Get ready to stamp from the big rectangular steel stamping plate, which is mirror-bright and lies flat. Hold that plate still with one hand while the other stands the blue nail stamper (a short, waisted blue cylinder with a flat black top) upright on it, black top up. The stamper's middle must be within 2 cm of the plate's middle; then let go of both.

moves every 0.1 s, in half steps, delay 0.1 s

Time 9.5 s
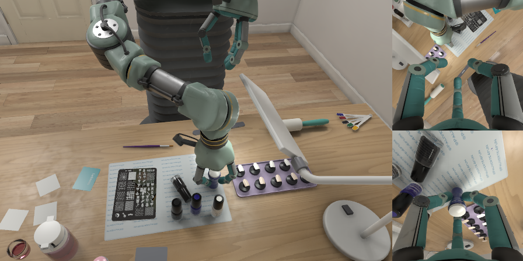C548 R519641334509600499578494562021t500480645i516509645m484509645e458572378 L519577372481590461402486516042t500529647i526485647m475486647e598533407

R448428496500486500500 L427566489482522503500t500488500i489506500m511506500
R420428494500484502500 L415586480480526501500t500496498i495503498m506503497e450578464
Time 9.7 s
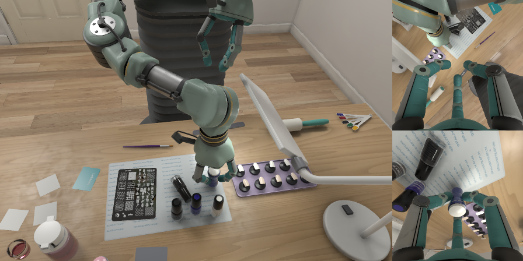C548 R518637334509600499577494563021t500480645i516509645m484509645e456570377 L516580371479589458403486520026t500520647i519489647m482490647e597535406

R401442490500484502500 L413594474480526499500t500486493i482511490m519511489e442586466
R389462489502486502500 L419598470482526499500t500498500i497502500m501501500
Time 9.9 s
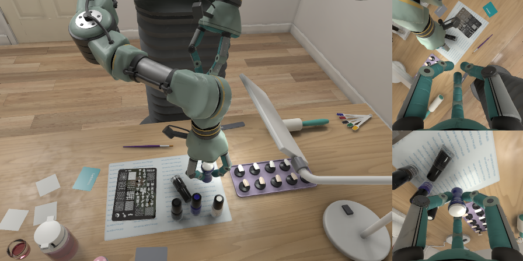C548 R512631334509600499574494567021t500480645i516509645m484509645e449566375 L509587370475586455405487528014t500514646i514492646m488493647e593541403

R385476489502486500500 L424600465484524499500t500490496i488507494m511507494
R383488489502486500500 L430602461484524499500t500488494i486508490m514508490
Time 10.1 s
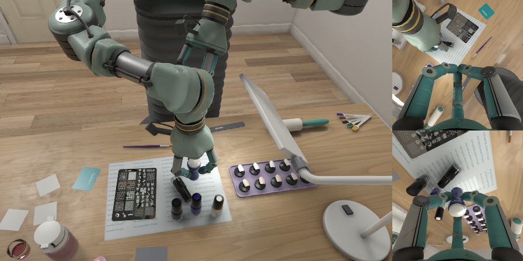C548 R503627332509600499571494570021t500480645i516509645m484509645e441564374 L502596367473584453407490535000t500509644i508496643m494497643e588548400

R385502489500486502500 L436602459486524499500t500500501i499500500m501500500
R385516489500486502500 L440604455488522497500t500503502i501498502m498499502
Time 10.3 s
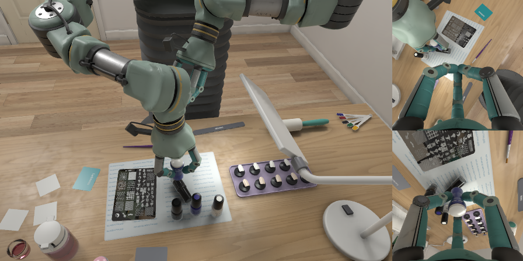C548 R493626331509600500568494573021t500480645i516509645m484509645e432563374 L496604363470582451410492542000t500508644i506497643m495497643e583555399

R391528489500484502500 L442604453488522497500t500504502i503497503m496497503
R406540492502484502500 L444604450488520497500t500499500i499500500m501500500
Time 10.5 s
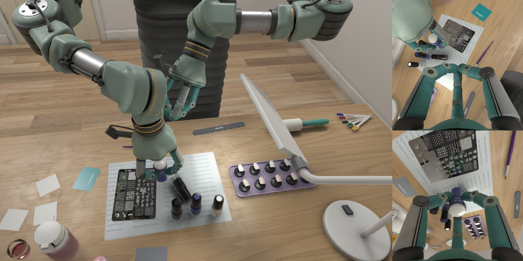C548 R483627330508600500565494576021t500480645i516509645m484509645e425563375 L490613359467580450413494549001t500510645i507496644m493496644e579562398

R426548493502484502500 L448604450490520496500t500501501i502499502m498498502
R454544496500488502500 L450606448490520496500i502499501
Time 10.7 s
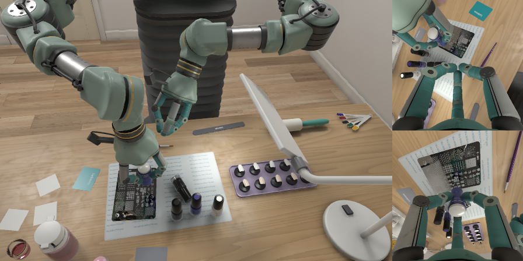C548 R474630329508600501561494579021t500480645i516509645m484509645e419564377 L485622355465579450416497554004t500511646i508495645m492495645e574568398

R476536499500492502500 L454602448492518496500
R492520502 L464582458492514496500
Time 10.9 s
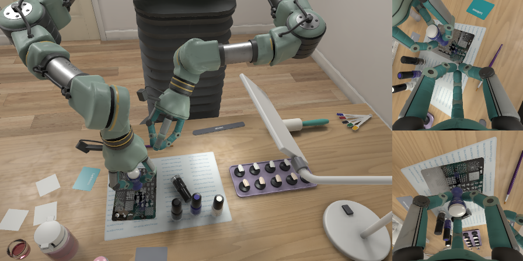C548 R469635328507600502558494581021t500480645i516509645m484509645e417566378 L481632350463578450419500559005t500511646i509495646m491495646e569574398

L477556471496510498500m499500500
L489534486
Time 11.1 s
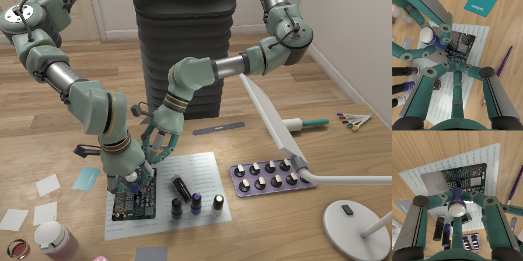C548 R468638328507600502557494582021t500480645i516509645m484509645e416567378 L477640346461578450422502563007t500511646i510494646m491494647e564579399

L496520494
L502512500498500500500
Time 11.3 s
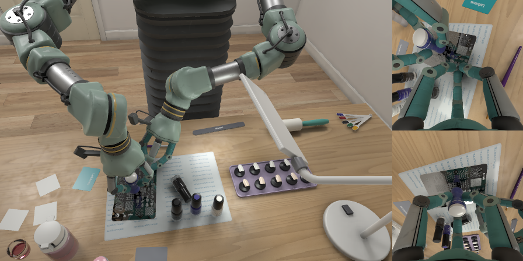C548 R468638328507600502556494582021t500480645i516509645m484509645e416567378 L475644344461578451424503565007t500511647i510494646m490494647e562581400

L502504502
hold
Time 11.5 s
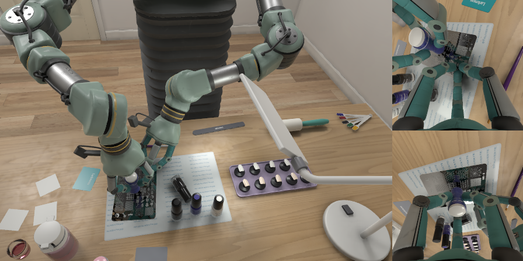C548 R468638328507600502556494582021t500480645i516509645m484509645e416567378 L475645344460577451424503565006t500511647i510494646m491495646e561582400

hold
Lm497499502
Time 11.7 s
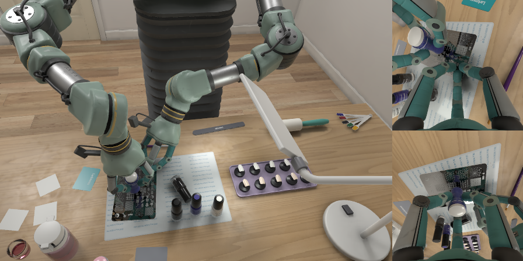C548 R468638328507600502556494582021t500480645i516509645m484509645e416567378 L475646344461577450424503565006t500511647i510494646m492495645e561583400

Lm496499502
R504496502 Lm495499502
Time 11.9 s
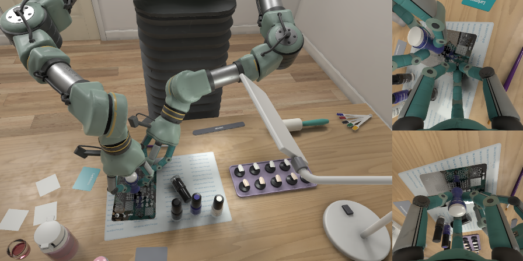C548 R468638328507600502556494582021t500480645i516509645m484509645e417567378 L475646344461577450424503565005t500511647i510494646m493495645e561583400

Lm495498502
Lm494498502
